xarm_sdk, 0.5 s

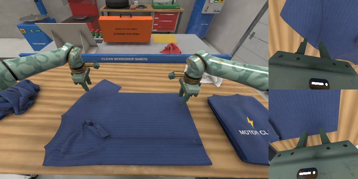R 518 -249 903, -2 -1 -100, 100 0 -2, 40. L 609 267 904, 10 -1 -100, -100 1 -10, 40. Base. Head 0 46. Camera 164 0 1333, 70 0 -72, 0 -100 0
right.set_servo_cartesian([517.8, -249.2, 902.8, -178.7, 0.3, 89.9])
right.set_gripper_position(306)
left.set_servo_cartesian([609.1, 266.9, 903.6, -174.5, -0.3, -90.5])
left.set_gripper_position(311)
base.move(0.0, 0.0, 0.0)
head.move(0.0, 45.8)

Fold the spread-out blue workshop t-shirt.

right.set_servo_cartesian([526.3, -253.9, 900.0, -178.7, 0.3, 89.9])
left.set_servo_cartesian([623.0, 259.9, 900.5, -171.9, -4.5, -81.8])
base.move(0.2, 0.1, 0.0)
